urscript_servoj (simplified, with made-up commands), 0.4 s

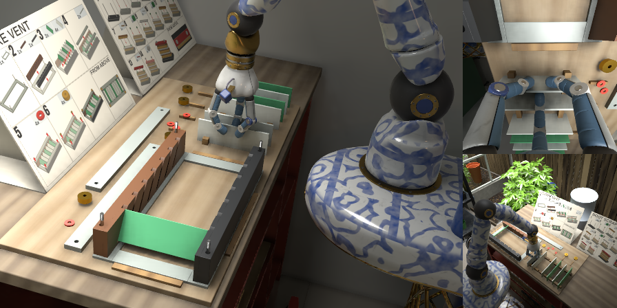R joints -8 22 -22 125 14 36 5, 420 -74 63, 0 0 -100, 86 -51 0, 23, tips 0 -19 147, 17 10 147, -17 9 147. Torso joints 537. Camera 147 1092 707, 19 -84 -51, -96 -28 9
servoj([-0.1364, 0.3844, -0.3893, 2.1740, 0.2527, 0.6236, 0.0960])
rq_move(214)
set_thumb([0.000, -0.019, 0.147])
set_index([0.017, 0.010, 0.147])
set_middle([-0.017, 0.009, 0.147])
set_torso([0.537])

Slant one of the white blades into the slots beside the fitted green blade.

servoj([-0.1316, 0.3874, -0.3868, 2.1773, 0.2568, 0.6169, 0.0901])
rq_move(219)
set_thumb([0.000, -0.016, 0.147])
set_index([0.013, 0.008, 0.147])
set_middle([-0.014, 0.007, 0.147])
